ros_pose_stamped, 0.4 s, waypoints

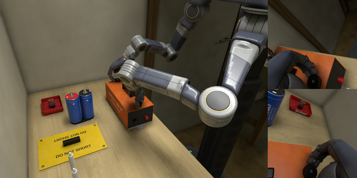R 498 -185 125, -1 -1 -100, 97 -24 0, 31, tips 15 24 124, 23 70 125, 6 69 125, -10 43 56, -22 42 51. L 422 60 124, 0 1 -100, 40 91 1, 30, tips 14 -25 124, 24 -70 125, 6 -70 125, -10 -43 56, -22 -42 51. Base. Camera 566 731 611, -15 -84 -51, -99 16 3
right_pose: {position: {x: 0.4981, y: -0.1848, z: 0.1247}, orientation: {x: 0.787, y: 0.617, z: -0.005, w: 0.001}}
right_gripper: {position: 0.0311}
right_thumb: {thumb_x: 0.0148, thumb_y: 0.0236, thumb_z: 0.1238}
right_index: {index_x: 0.0232, index_y: 0.0700, index_z: 0.1249}
right_middle: {middle_x: 0.0058, middle_y: 0.0695, middle_z: 0.1246}
right_ring: {ring_x: -0.0097, ring_y: 0.0434, ring_z: 0.0556}
right_little: {little_x: -0.0221, little_y: 0.0416, little_z: 0.0507}
left_pose: {position: {x: 0.4217, y: 0.0601, z: 0.1239}, orientation: {x: -0.206, y: -0.978, z: -0.005, w: 0.001}}
left_gripper: {position: 0.0303}
left_thumb: {thumb_x: 0.0145, thumb_y: -0.0247, thumb_z: 0.1236}
left_index: {index_x: 0.0242, index_y: -0.0699, index_z: 0.1247}
left_middle: {middle_x: 0.0062, middle_y: -0.0701, middle_z: 0.1254}
left_ring: {ring_x: -0.0104, ring_y: -0.0426, ring_z: 0.0560}
left_little: {little_x: -0.0219, little_y: -0.0418, little_z: 0.0509}
base: {forward: 0.0000, left: 0.0000, turn_left: 0.000}

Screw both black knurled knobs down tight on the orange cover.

right_pose: {position: {x: 0.4980, y: -0.1852, z: 0.1246}, orientation: {x: 0.440, y: 0.898, z: -0.004, w: 0.001}}
right_gripper: {position: 0.0345}
right_thumb: {thumb_x: 0.0148, thumb_y: 0.0215, thumb_z: 0.1239}
right_index: {index_x: 0.0233, index_y: 0.0712, index_z: 0.1249}
right_middle: {middle_x: 0.0058, middle_y: 0.0711, middle_z: 0.1246}
right_ring: {ring_x: -0.0097, ring_y: 0.0411, ring_z: 0.0616}
right_little: {little_x: -0.0216, little_y: 0.0399, little_z: 0.0556}
left_pose: {position: {x: 0.4211, y: 0.0588, z: 0.1237}, orientation: {x: 0.237, y: -0.971, z: -0.003, w: 0.003}}
left_gripper: {position: 0.0343}
left_thumb: {thumb_x: 0.0147, thumb_y: -0.0218, thumb_z: 0.1240}
left_index: {index_x: 0.0241, index_y: -0.0699, index_z: 0.1248}
left_middle: {middle_x: 0.0062, middle_y: -0.0720, middle_z: 0.1254}
left_ring: {ring_x: -0.0104, ring_y: -0.0421, ring_z: 0.0595}
left_little: {little_x: -0.0219, little_y: -0.0402, little_z: 0.0544}
base: {forward: -0.0002, left: -0.0001, turn_left: 0.000}
